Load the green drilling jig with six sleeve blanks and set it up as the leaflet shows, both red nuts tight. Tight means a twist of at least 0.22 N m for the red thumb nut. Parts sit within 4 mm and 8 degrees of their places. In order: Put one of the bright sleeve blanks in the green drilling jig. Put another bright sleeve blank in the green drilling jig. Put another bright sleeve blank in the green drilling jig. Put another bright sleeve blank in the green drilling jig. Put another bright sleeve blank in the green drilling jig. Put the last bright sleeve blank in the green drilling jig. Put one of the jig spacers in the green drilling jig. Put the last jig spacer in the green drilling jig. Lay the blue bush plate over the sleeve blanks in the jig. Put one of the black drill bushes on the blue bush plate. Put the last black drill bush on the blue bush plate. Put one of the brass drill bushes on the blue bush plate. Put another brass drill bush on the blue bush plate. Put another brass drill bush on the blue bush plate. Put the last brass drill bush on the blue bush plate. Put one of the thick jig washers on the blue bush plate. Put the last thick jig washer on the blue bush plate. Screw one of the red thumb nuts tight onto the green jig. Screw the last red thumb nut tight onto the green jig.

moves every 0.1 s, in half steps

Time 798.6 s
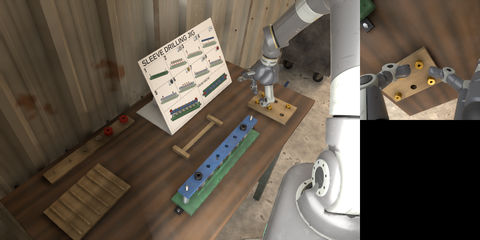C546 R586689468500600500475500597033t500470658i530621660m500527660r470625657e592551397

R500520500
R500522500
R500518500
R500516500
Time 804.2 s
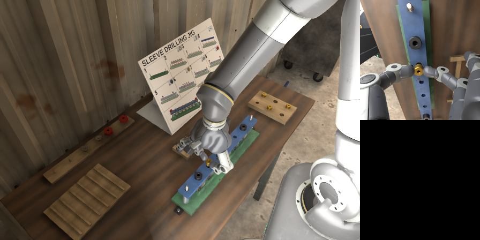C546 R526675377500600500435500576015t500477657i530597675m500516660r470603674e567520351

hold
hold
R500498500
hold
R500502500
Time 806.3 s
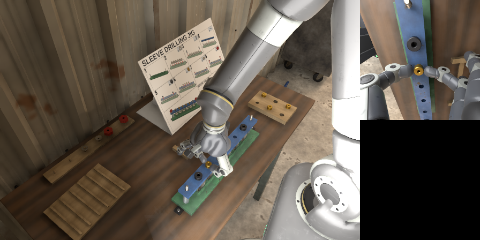C546 R527679378500600500435500576020t500475658i530597675m500519660r470602674e564521355

Rt500496500i500516490r500513492
Rt500498500i500516490r500518487
Ri500516489m500502500r500513490
Ri500513490r500506495
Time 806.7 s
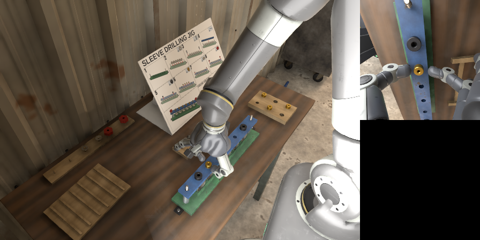C546 R527679378500600500435500576031t500471658i530614665m500526660r470617664e564521355

Rr500505496
Ri500506495r500509492
R501490502500498500500r500509492
R505474504i500502498r500505496
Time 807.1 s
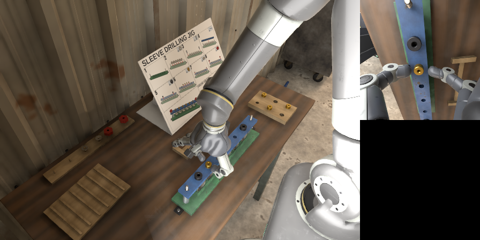C546 R527679378500600500435500576031t500471658i530623658m500526660r470622660e565521354

R517466518500494500500r500504496
R535470539500484500500r500503497
R549480559500478500500i500501500
R559488572500474500500
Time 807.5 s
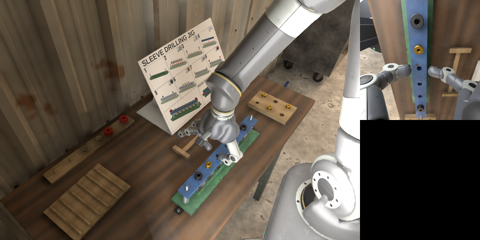C546 R534672386499600500427499568031t500471658i530625656m500526660r470625657e573519351

R562492577500472500500
R566496575499472498500
R566498575499470498500
R564500576502470499500
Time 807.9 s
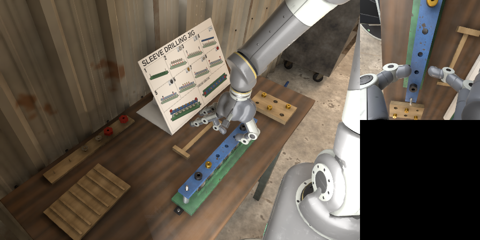C546 R548671403499600499413500550031t500471658i530625657m500526660r470625657e580520358

R564500576502472499500e539516535
R564500576502472499500
R565502578502472499500
R564506576502470499500
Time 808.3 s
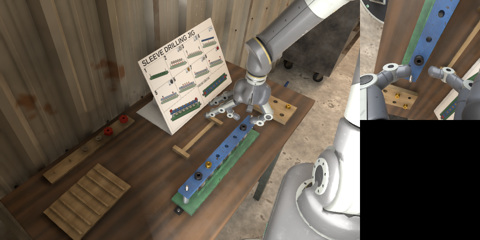C546 R562671421499600500404499529031t500471658i530625657m500526660r470625657e589524366

R563510574502470499500
R564514576502470499500
R563518574502470499500
R565522573502468499500
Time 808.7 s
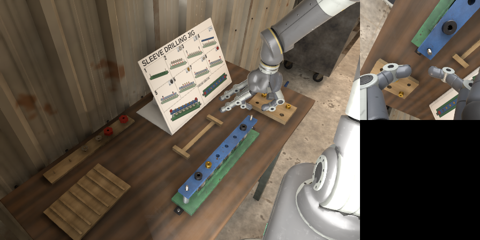C546 R576674438499600500400499505031t500471658i530625657m500526660r470625657e598531376

R564526571502468499500
R563530570502470499500
R558532561502468499500e544548539
R552532548502468499500
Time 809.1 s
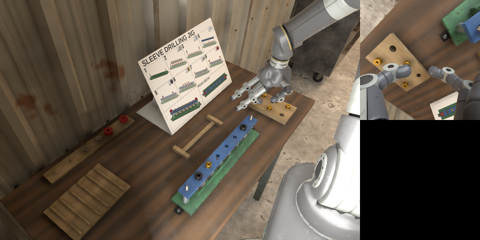C546 R588680452499600500401499483031t500471658i530625657m500526660r470625657e608542386

R540534532502474499500
R525536518502482499500
R512528509502490499500
R504510502502496499500
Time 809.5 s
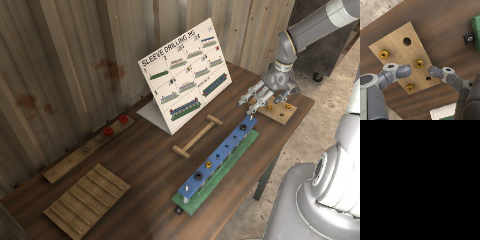C546 R596688459500600500406500466031t500471658i530625657m500526660r470625657e613549391

R499500498
hold
hold
R500512500
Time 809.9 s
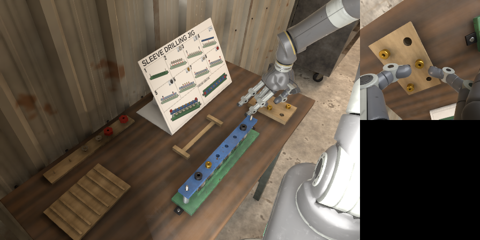C546 R596688459500600500406500465031t500471658i530625657m500526660r470625657e613549391

R499522498
R498522501
R498516501
R502514499
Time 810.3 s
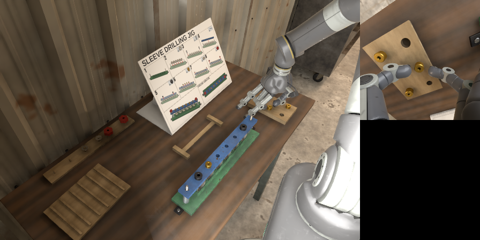C546 R596693459500600500406500465031t500471658i530625657m500526660r470625657e613552393

R502514499
R500508500
R500504500
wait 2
Rt500505500m500496500
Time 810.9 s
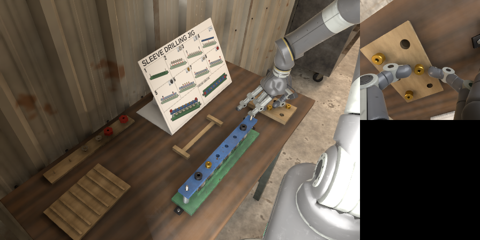C546 R596694459500600500406500465031t500471658i530625657m500526660r470625657e613552394

hold
hold
Rm500496501
Rt500503501m500496501
Rm500496501
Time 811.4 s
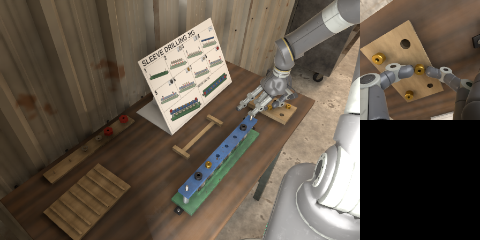C546 R596694459500600500406500465021t500476658i530625657m500520660r470625657e612552394

Rt500503500m500495500
Rt500504500m500495500
Rt500499500m500499500
Rt500501499i500498501m500497499r500497503
Rt500502498i500494505m500496497r500493506
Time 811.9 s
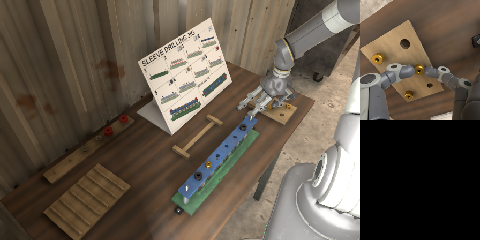C546 R596694459500600500406500465017t500477657i530623658m500517660r470624657e612552394

Ri500492507m500496498
R500498500t500503499i500492506m500495498r500492506
R499488498i500492506r500492506
R499478498i500492506r500492506
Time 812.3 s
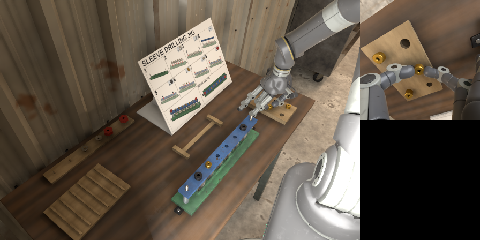C546 R596693459500600500406500465016t500478657i530614666m500517659r470614665e612552393

R499470498t500503499i500492505r500492505
R487464494500508500500i500492505m500497499r500492505
R465458484500520500500t500502500i500498501m500498500r500495503
R444454468500526500500i500499500r500499501
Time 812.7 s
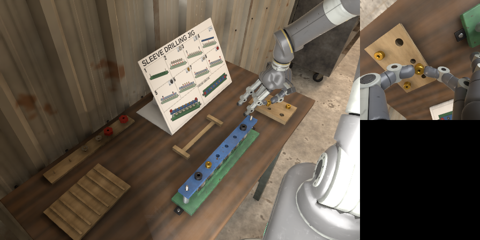C546 R591684456500600501403500475016t500478658i530607670m500517660r470606670e610546389

R431454455498526501500i500501499m500497499r500501499
R428458445498526501500t500503499m500495498r500501499
R427462441500526500500i500499500r500499500
R427466437500524500500t500504499i500497502r500497502
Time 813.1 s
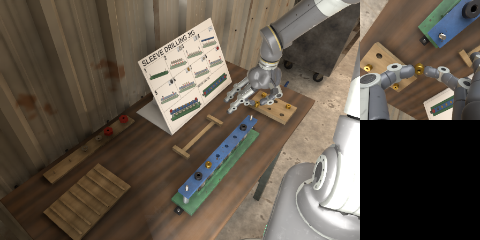C546 R575675443500600501400500495016t500478658i530606670m500517660r470606670e599535381

R428470434498522501500i500495503m500494497r500495503e465464461
R431474432497522499500i500494503r500494504e466468460
R433478428498524501500i500494503r500494503
R437484421498524501500r500495502
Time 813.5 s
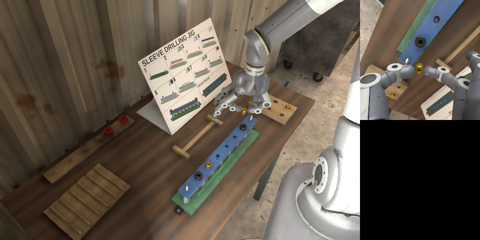C546 R560670427500600501401500513015t500478658i530600673m500517660r470600674e591527370

R442490418498524501500
R443494417498522501500
R444496415498522501500t500504498i500498501r500499501
R446498414498524501500
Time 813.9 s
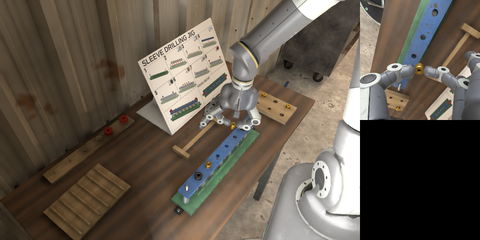C546 R547669408500600501405500531015t500478658i530598674m500517660r470598675e583521360

R447502415498524501500
R447506420498522501500
R453512426498520501500
R465520442498516501500
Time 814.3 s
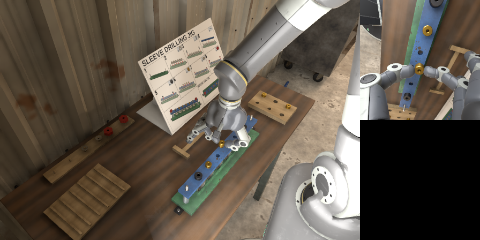C546 R537671390500600501412500547015t500478658i530597675m500517660r470597675e576519352

R480530470498508501500
R492528491
R499514498t500503499m500495498r500501499
Ri500502499r500503499
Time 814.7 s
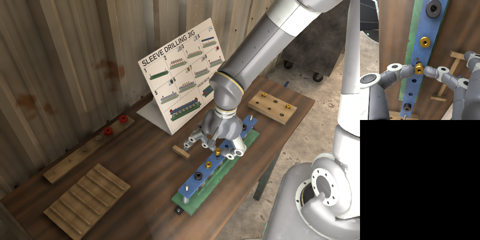C546 R535675388500600500413500549015t500478658i530597675m500517660r470597675e573520356

Rt500502499i500506497m500496499r500506497
Ri500509496r500508496
R501502502i500509495m500496498r500508495
R503504501i500507496r500507496
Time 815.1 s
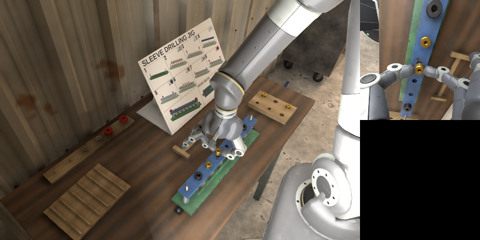C546 R535675388500600500413500549016t500478658i530606670m500517661r470606671e573520356

R503508501
R502512499
R500514500i500502499r500501499
R500514500
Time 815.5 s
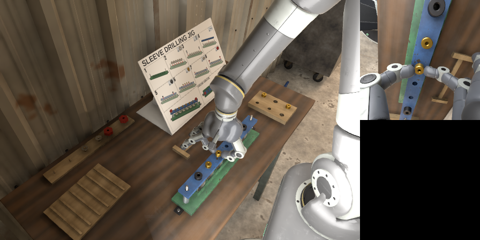C546 R536678388500600500413500549016t500478658i530610668m500517660r470609669e572522358

R500512500
hold
hold
hold
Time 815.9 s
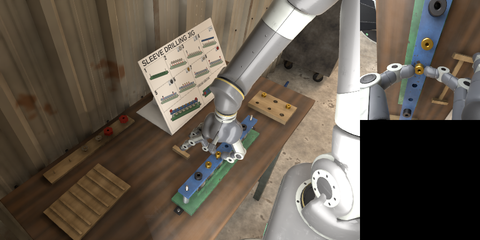C546 R536679388500600500413500549016t500478658i530611668m500517660r470609668e571522360

Rt500502499m500497499r500501500
Rt500501500m500499500r500501500
Rt500499500m500501500r500499500
Rt500497500m500502500r500499500
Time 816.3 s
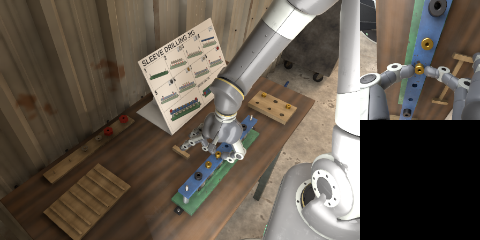C546 R536679388500600500413500549017t500477658i530611668m500518661r470609669e571522359

Rt500496500m500503500r500499500
Rt500495500m500504499
Rt500495500i500507495m500507500r500508495
Rt500497500i500510492r500511493
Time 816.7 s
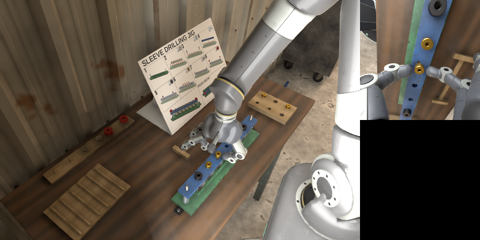C546 R536679388500600500413500549027t500473658i530613666m500523660r470613666e571522359

Ri500511491m500504500r500511492
Ri500508493r500508493
Ri500505496
Ri500503498r500504497
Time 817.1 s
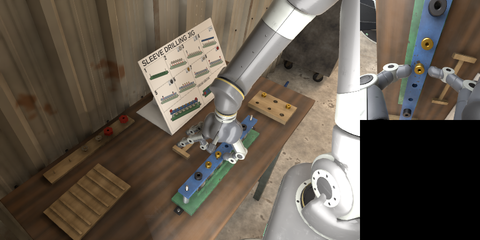C546 R536679388500600500413500549031t500472658i530623658m500526660r470623658e571522359

Ri500502499
Rr500501499
R500496500
R503480505
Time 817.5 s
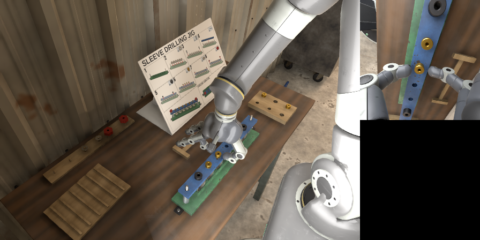C546 R536678388500600500413500549031t500472658i530625657m500526660r470624657e571522359

R510466513
R527466537
R544474562e535498504
R554484579e537504520
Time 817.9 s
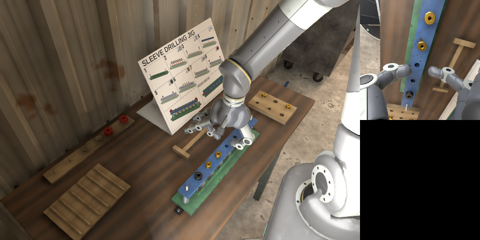C546 R543671398499600500413500549031t500472658i530624657m500526660r470624657e578520356

R559488586e533510527
R560492588e528512532
R561496587e529516536
R561498587502502499500e530520538
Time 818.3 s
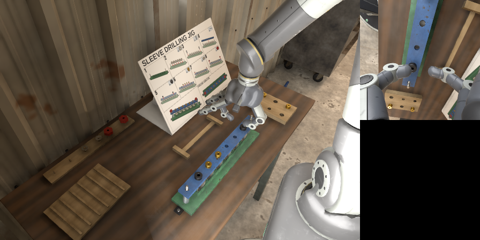C546 R554670416499600499412500548031t500472658i530624657m500526660r470624657e585523364

R561500590
R560504588
R560510588
R559516586
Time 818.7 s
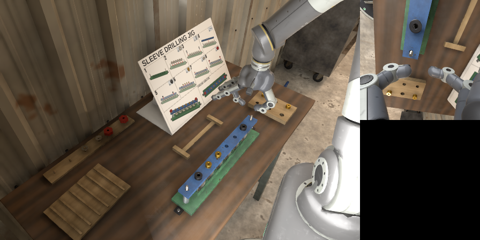C546 R569672438500600499413500549031t500472658i530624657m500526660r470624657e591529374

R557518587
R557522587502502499500
R557524587
R556526585
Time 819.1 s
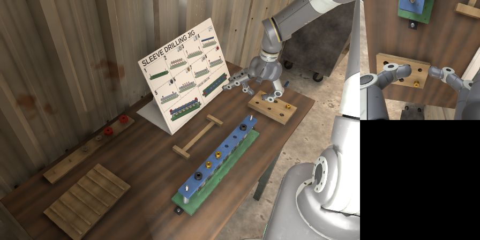C546 R582677458500600499413500550031t500472658i530624657m500526660r470624657e597539386

R556530585
R554534582e530562550
R551536577502502499500
R536538556
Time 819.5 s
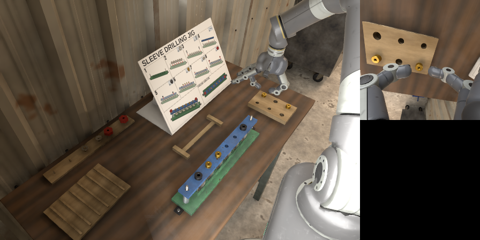C546 R593684476500600499414500551031t500472658i530624657m500526660r470624657e603553398

R519536531
R507522512
hold
hold
